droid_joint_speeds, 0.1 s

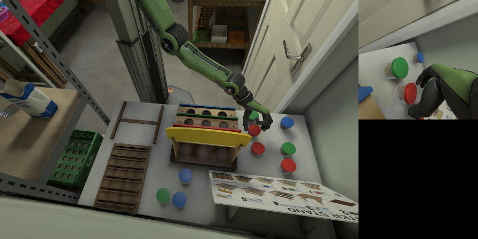R joints 32 7 44 -27 -43, 681 -273 71, 29 -51 -81, 87 49 0, 56, tips 15 11 124, 24 82 125, 6 82 125, -10 41 66. Torso joints 861. Base. Camera 599 -722 741, -29 43 -85, 88 48 -6

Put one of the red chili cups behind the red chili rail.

[0.11, -0.01, -0.38, 0.27, -0.01, 0.41, 0.000, 0.000, 0.000, 0.000, 0.000, 0.000, 0.000, 0.000, 0.000, 0.000, 0.000, 0.000, 0.000, 0.000, 0.000, 0.00]
